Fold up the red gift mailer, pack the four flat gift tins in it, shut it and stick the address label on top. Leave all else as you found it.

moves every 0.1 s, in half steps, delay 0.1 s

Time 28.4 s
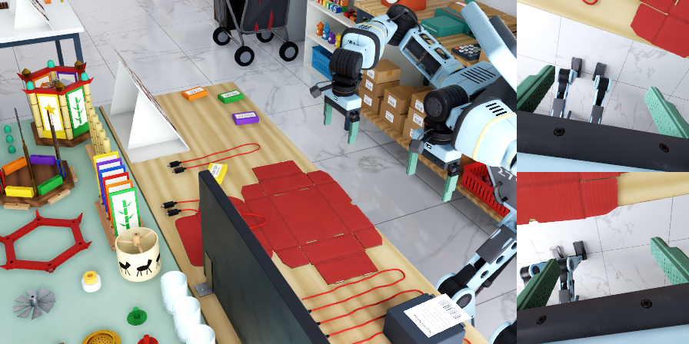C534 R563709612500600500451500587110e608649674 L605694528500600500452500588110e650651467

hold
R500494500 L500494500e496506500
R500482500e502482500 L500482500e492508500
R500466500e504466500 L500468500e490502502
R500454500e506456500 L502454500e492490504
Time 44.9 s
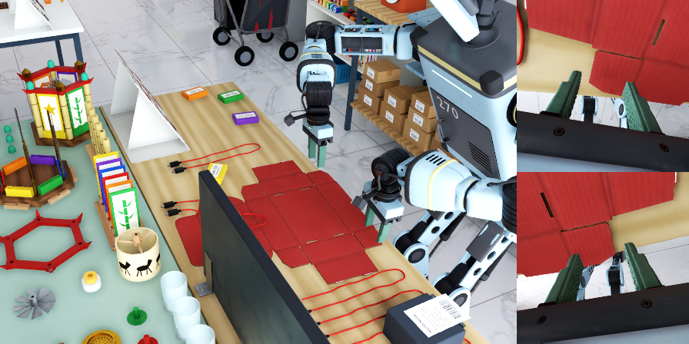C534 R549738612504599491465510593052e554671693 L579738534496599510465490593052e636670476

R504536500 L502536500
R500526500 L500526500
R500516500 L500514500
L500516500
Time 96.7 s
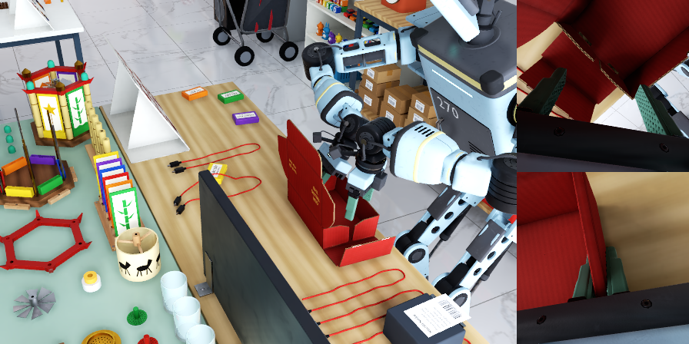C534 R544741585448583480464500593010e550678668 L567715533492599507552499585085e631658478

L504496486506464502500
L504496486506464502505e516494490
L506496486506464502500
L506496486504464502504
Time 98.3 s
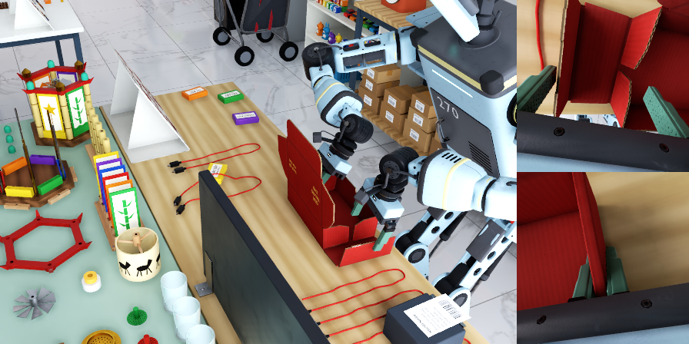C534 R544741585448583480464500593010e550678668 L571730526477597511467481593107e643667472

L498542508
hold
hold
hold
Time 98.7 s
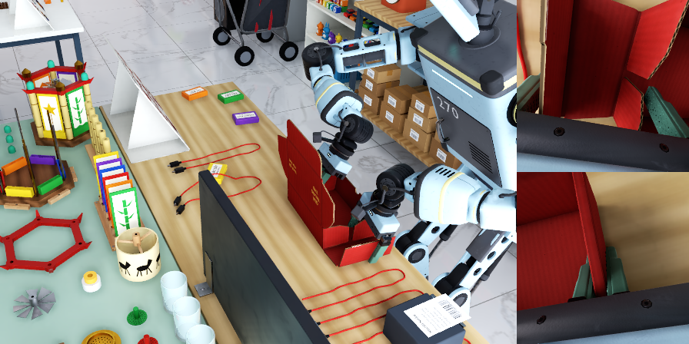C534 R544741585448583480464500593010e550678668 L570738527477596513468480592107e643670472

hold
L490512510e486498506
L482518520
L482502524506500502500
R498508500 L488480526514502504500
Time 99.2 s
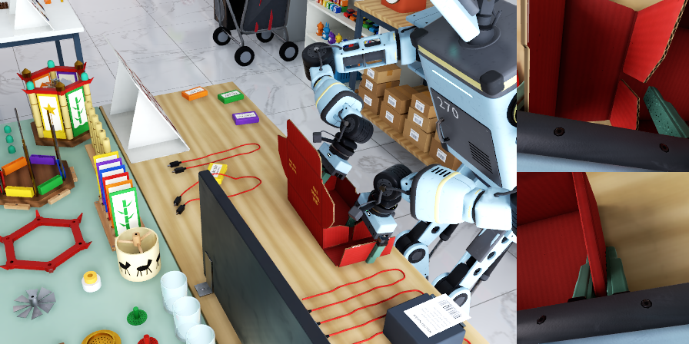C534 R544741585447583480464500593010e550678669 L568740529477596513467480592109e640671474

L492464528522506508500
L492458528528508512500
L491456534532508515500
L489460534534506513490
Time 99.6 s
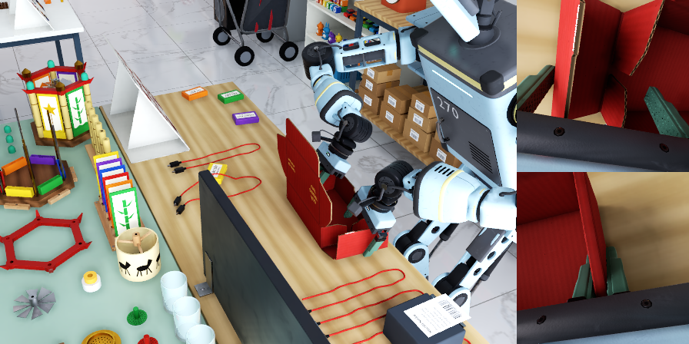C534 R543741586447583480464500593010e550678669 L567732533472592527472465589108e644670472

L492462528534506513500
L492466522534506513487
L492470520532508513500
L492472518532506515497
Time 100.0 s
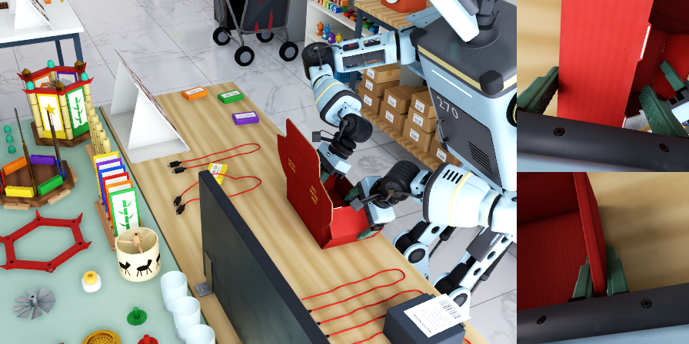C534 R543741586447583480464500593010e550678669 L565724539466580549479443579095e650673470

L492476518532506515500
L494482514528506512460
L498496504518504506500
L500510496
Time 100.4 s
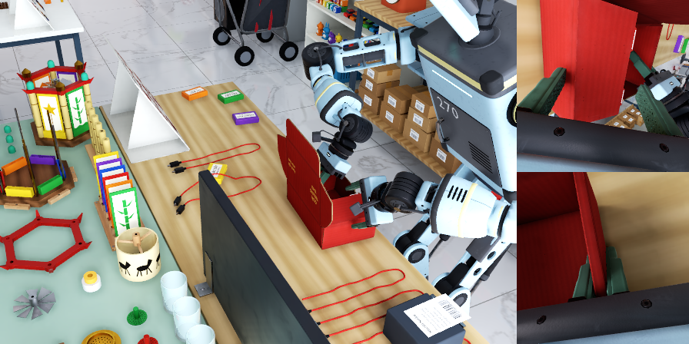C534 R543741586447583480464500593010e550678669 L564720541462565566488426566073e654677469

L500516496e504502498
L502516498
L500512500
hold
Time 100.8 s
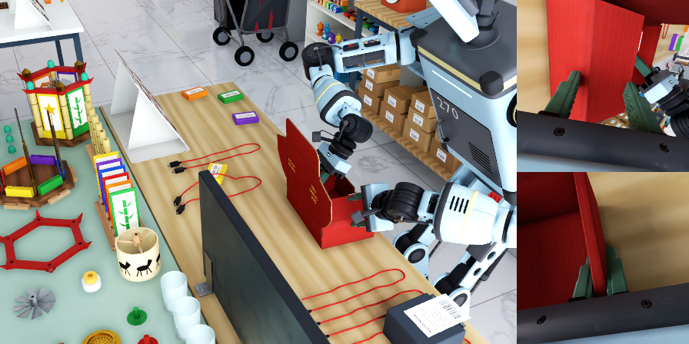C534 R543741586447583480464499593010e550678669 L565722539462564567489425565053e655677469

L500504502
hold
hold
L500504502500500500500
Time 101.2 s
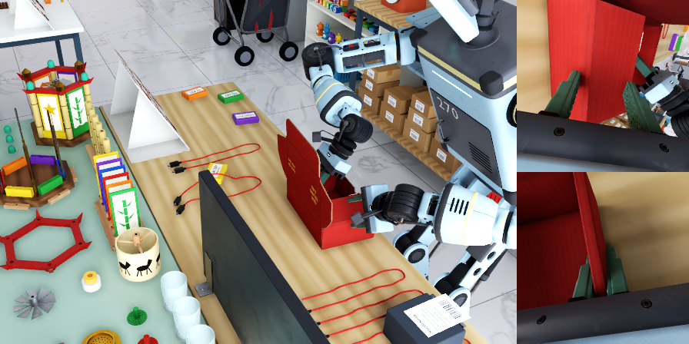C534 R543741586447583480464500593009e550678669 L564722539462564567489425565053e655677469

L500504504498500500500
L498510506486498494500
L498516508474494488495
L496516508468494485500
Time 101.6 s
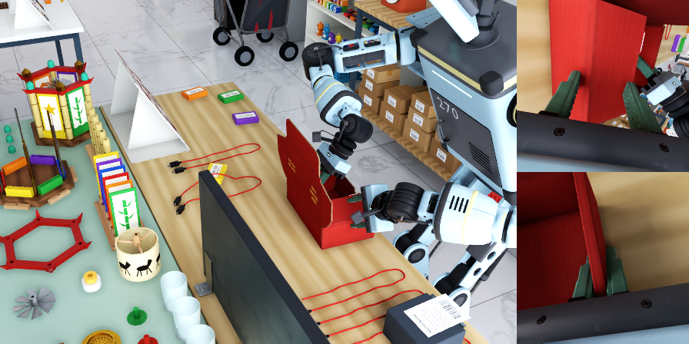C534 R543741586447583480464500593009e550678669 L564723539463569562486430570053e652675470

L496516508466494485500
L496516506464494485500
L496516506464492485500
L496518504466492487500e446476523
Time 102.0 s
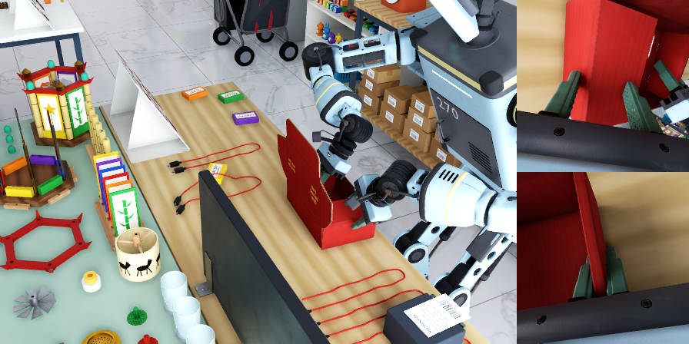C534 R543741586447583480464500593009e550678669 L564726540468586539476453585050e642670473

L496518506466492489490e444476527
L494522504464492493500
L494526508466492497489
L494530506466492503500
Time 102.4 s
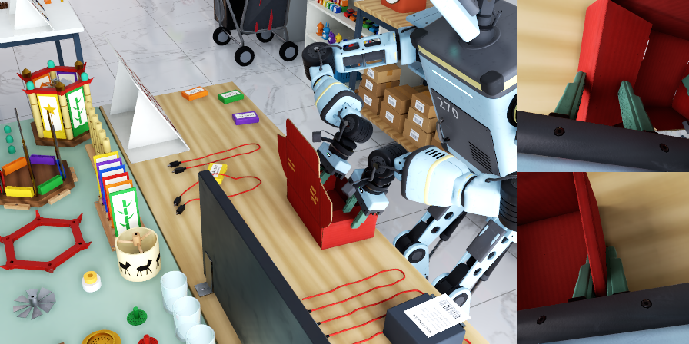C534 R543741586447583480464499593010e550678669 L564729539473595512468479593038e631665478

L494536502468492509490
L492546496470492516479
L492556488472494522500
L490566480474494526500e488534512
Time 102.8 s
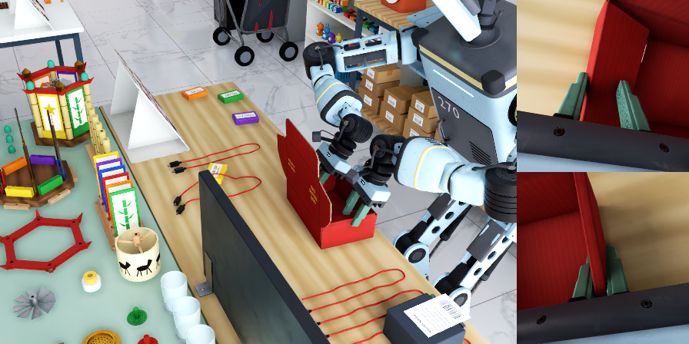C534 R543741586447583480465500594010e550678669 L564728539461592491465494594036e628665481

R494504498500500498500 L492504498502500498500
L492506498
hold
hold
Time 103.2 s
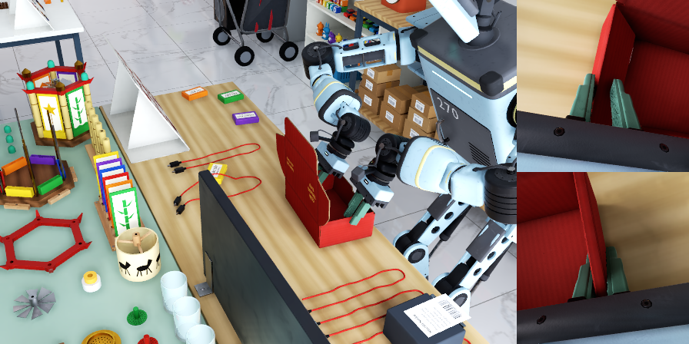C534 R542741587448584481465500594010e550678670 L563729537460591490465495594019e628664480

hold
L496500508500502500511
L492502508
L490504502498500502500
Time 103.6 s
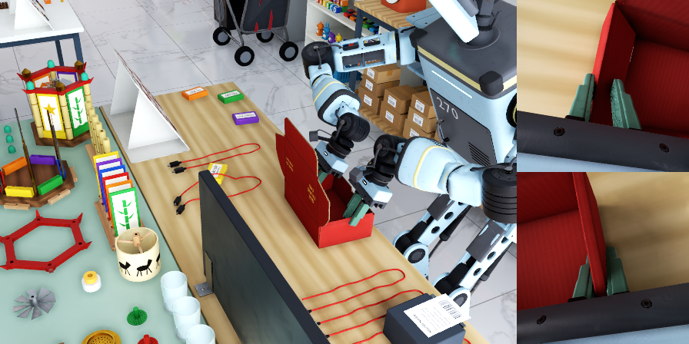C534 R542741586448583481465500594010e550678669 L563728538460591489466496594031e627664481

L488506500496500502500
L486508500
L488512500498502502500
L492514502498502502500
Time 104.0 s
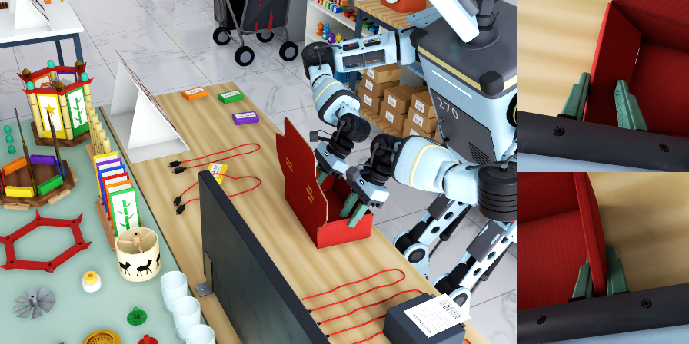C534 R542741586448584482466499594010e550678669 L561729538460591487466498594032e626664482

L494516504498500502503
L494516504
L494516504500500504500
L494516500500498506497
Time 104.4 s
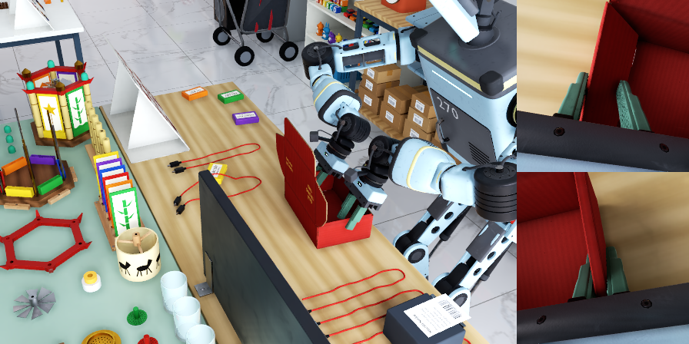C534 R542741586448584482466499594010e550678669 L560731538459590486466500594036e625666483

L496516500500500506500
L496516502500500504500
L496514502500500504500
hold
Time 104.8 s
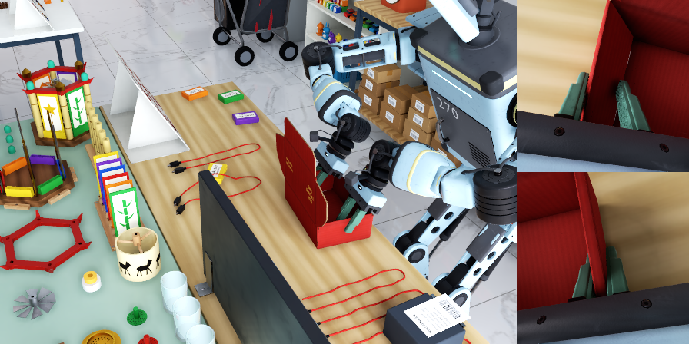C534 R542741586448583481465499594010e550678669 L560734538457589484466500594035e625667483

L498506502
hold
hold
hold
L498506500500500502490
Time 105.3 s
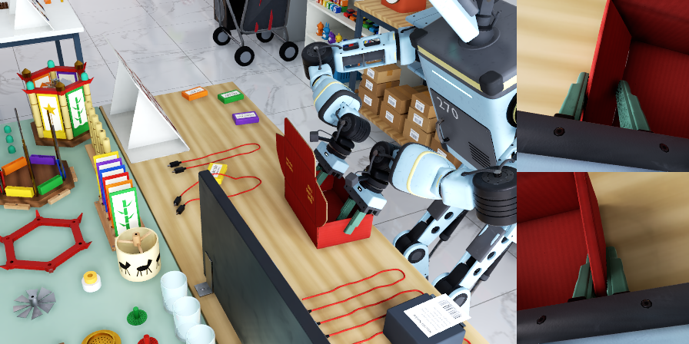C534 R542741586448583481465499594010e550678669 L560734538456588485466500594035e625668483

L498510496498498506500
L496512494496498510490
L496514496496500510490
L496516494496500510490
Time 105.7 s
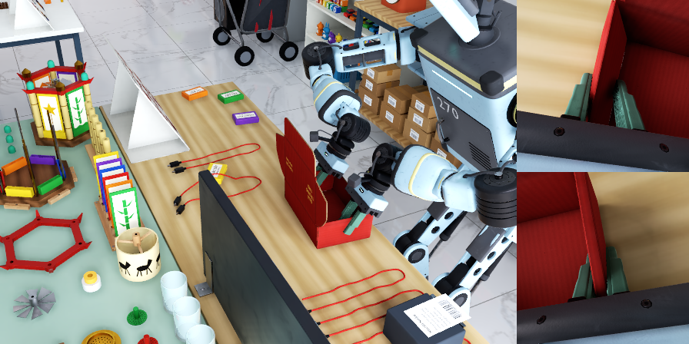C534 R542741586448583481465499594010e550678669 L560735536451585483467500594024e626669482

L496518492498498510500
L496516494498498506500
hold
hold
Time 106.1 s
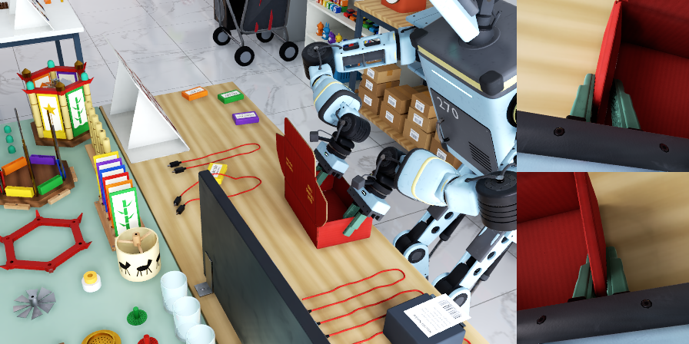C534 R542741586448583481466499594010e550678669 L559736536447583482467500594020e627670482

L496510498500498500495
hold
hold
hold
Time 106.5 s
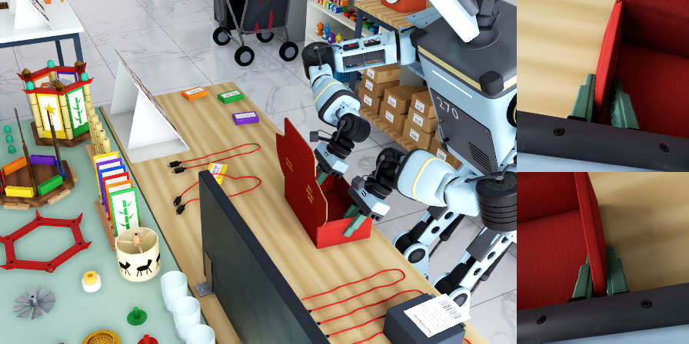C534 R542741586448583481466499594010e550678669 L559736536447583482467499594019e627670482

hold
hold
hold
hold
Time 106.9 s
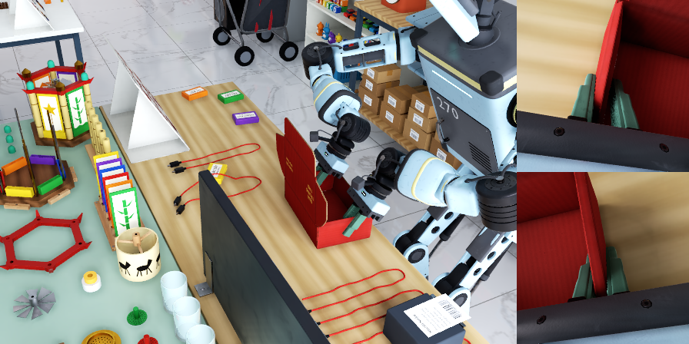C534 R542741586448583481466499594010e550678669 L559736536448583482467499594018e627670482

hold
L496508498500498502492
L498506496
L498504496498498502500
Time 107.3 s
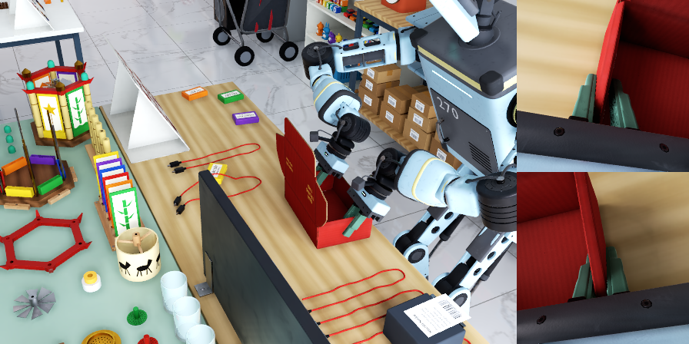C534 R542741586448583481466499594010e550678669 L560736535447583482467499594016e628670481

hold
L498502494498498504500
L498502494498498504490
hold
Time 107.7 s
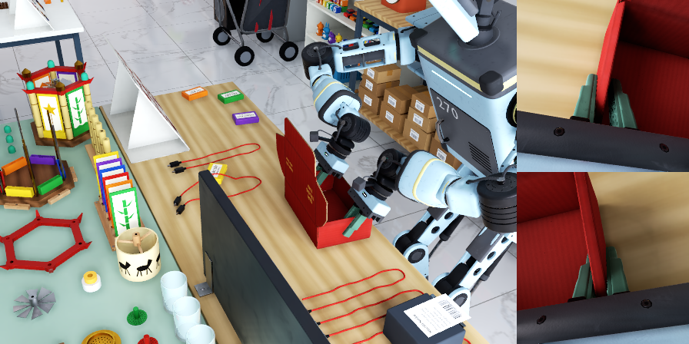C534 R542741586448583481465499594010e550678669 L560736535446582482467499594013e628671481

R502504496 L498502498498498502495
hold
hold
hold
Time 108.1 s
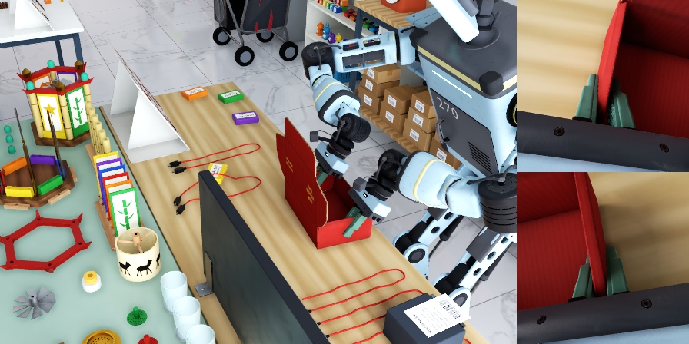C534 R542741586448583481465499594010e550678669 L560736535446582482467499594012e628671481

hold
hold
hold
hold
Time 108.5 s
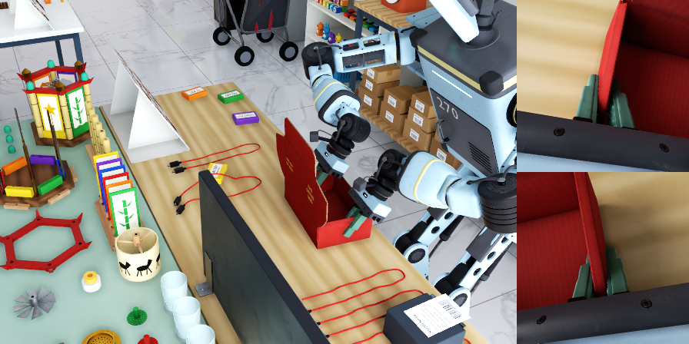C534 R542741586448583481465499594010e550678669 L560736535446582482467499594012e628671481

hold
hold
hold
hold
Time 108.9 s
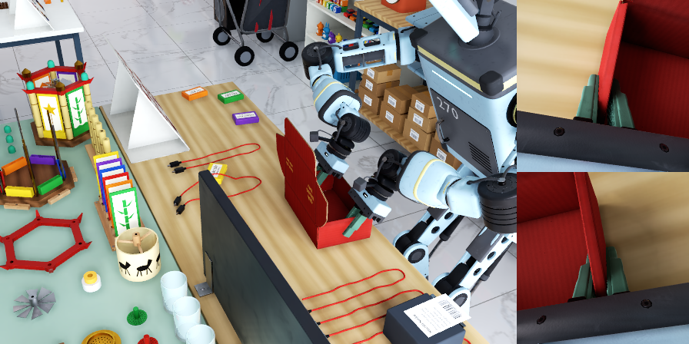C534 R542741586448583481465499594010e550678669 L560736535446582482467499594011e628671481

hold
hold
L496514500
L496524500
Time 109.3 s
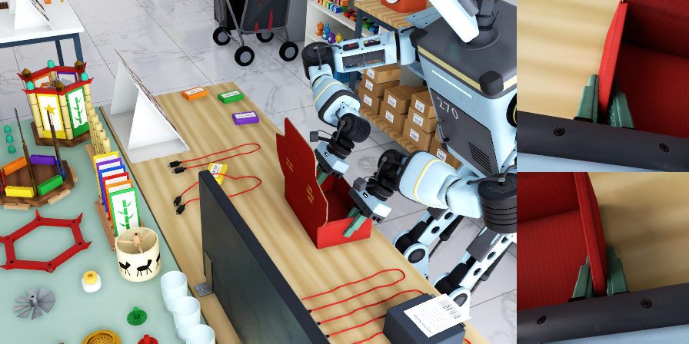C534 R542741586448583481465499594010e550678669 L560736535446582481467499594011e628671481

L498534500
L498536500e496512506
L498534502
L500538502
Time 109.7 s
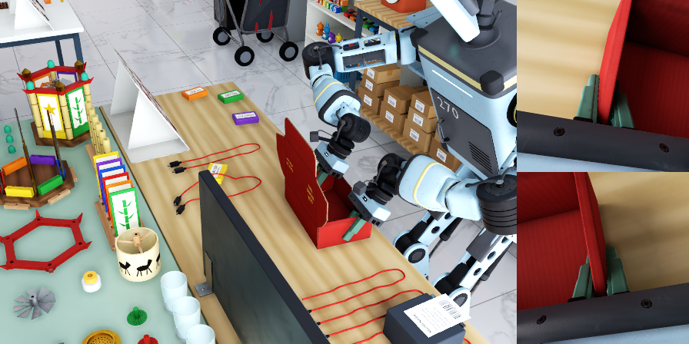C534 R542741586448583481465499594010e550678669 L560739535445582481466499594011e628672482

L500544500
L498548500
L496546500
L496542500496500506506
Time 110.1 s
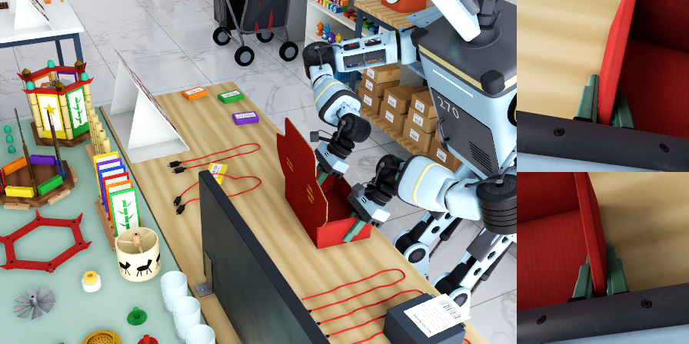C534 R543741586448583482466499594010e550678669 L560740535448584482466499594011e628673482

hold
hold
hold
hold
L496544500
hold
L496546498
L496548498
hold
hold
hold
L494548498
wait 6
L494550498
hold
hold
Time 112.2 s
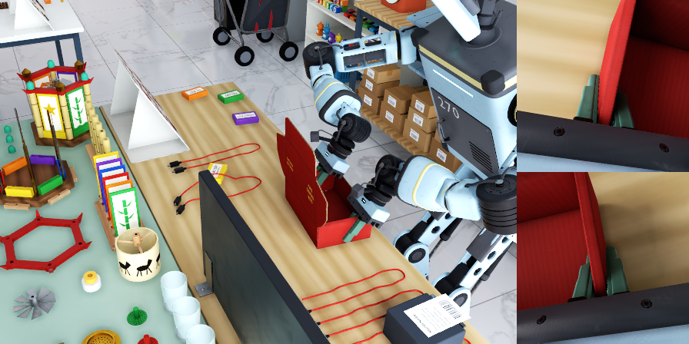C534 R543741586448583482466499594010e550678669 L560741535449584482466499594011e628673482

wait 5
L496538496
L496526496
L496516494
L496506494e502500498
L496504494
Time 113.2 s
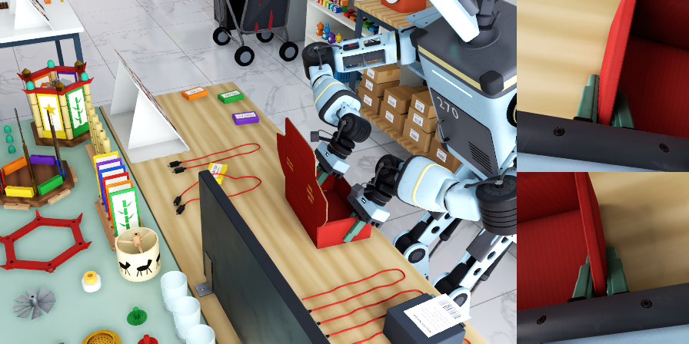C534 R543741586448583481466499594010e550678669 L560740535449584482466499594012e628672482

hold
hold
L496506494498500506492
L496502494
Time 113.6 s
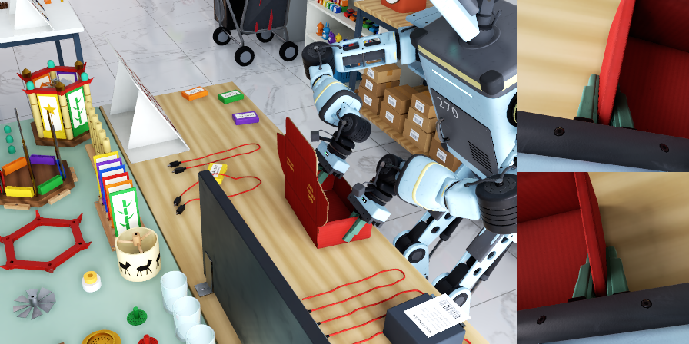C534 R542741586448583481465499594010e550678669 L560740534448583482466499594010e628672481

L496500496498500506497
L496496496
hold
hold
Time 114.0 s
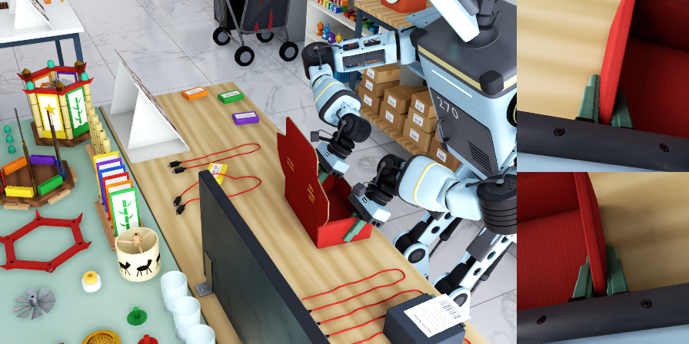C534 R542741586448583481465500594010e550678669 L560739534447583481466500594009e628672481

hold
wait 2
L498508498
L498516498
L498522498
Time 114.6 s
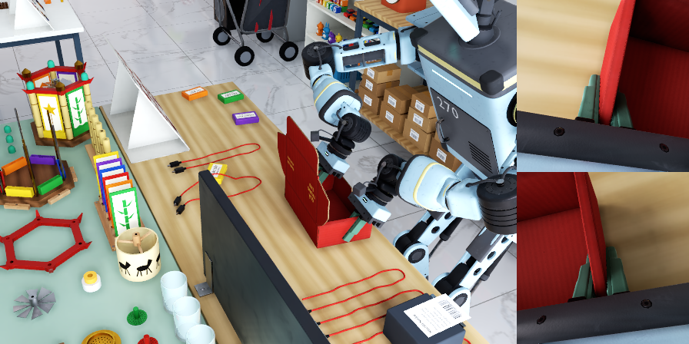C534 R542741586447583481465500594010e550677669 L560740534446582482466499594009e629672481

L498528498
L500534498
R500506498500498502500 L500538498
L500542498
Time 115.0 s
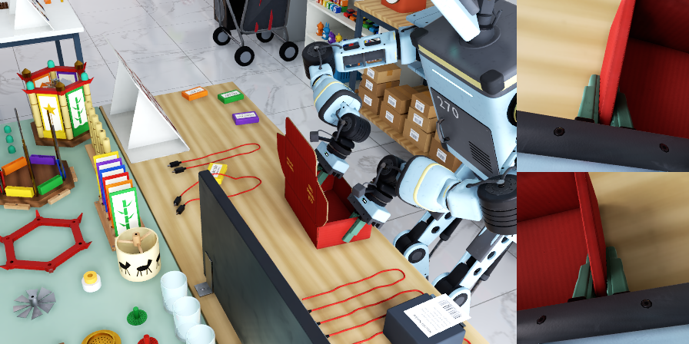C534 R542741586448584481465500594010e550677669 L560740534447583482466499594010e628672481

L502546498
hold
R500504496 L502546496
hold
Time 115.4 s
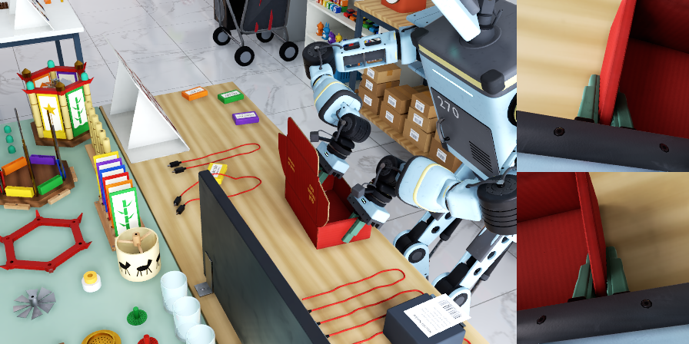C534 R542741586448583481465499594010e550678669 L560740534447583482466499594010e628673481

hold
R500502498498498504500 L502532498
R500498498 L502518498
R500496500498500506500 L502504498e500500500
